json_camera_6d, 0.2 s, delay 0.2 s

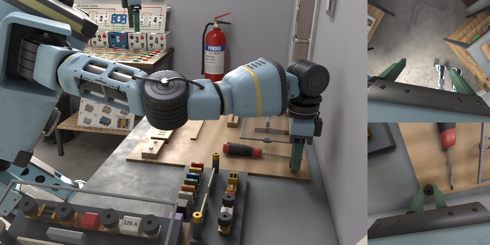R 268 94 848, 0 92 38, 24 -37 90, 24. L -209 -403 1490, 0 92 39, 32 37 -87, 110. Base. Camera 1255, 0 -92 -39
{"right": {"position": [0.268, 0.094, 0.848], "rotation": [-0.971, -0.090, 0.223, 0.240, -0.372, 0.896], "gripper": 0.024}, "left": {"position": [-0.209, -0.403, 1.490], "rotation": [0.947, -0.125, 0.295, 0.320, 0.369, -0.873], "gripper": 0.110}, "base": [0.000, 0.000, 0.000]}

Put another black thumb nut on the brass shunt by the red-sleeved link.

{"right": {"position": [0.251, 0.034, 0.803], "rotation": [-0.972, -0.086, 0.220, 0.236, -0.374, 0.897], "gripper": 0.019}, "left": {"position": [-0.209, -0.403, 1.490], "rotation": [0.947, -0.125, 0.295, 0.320, 0.369, -0.872], "gripper": 0.110}, "base": [0.000, 0.000, 0.000]}
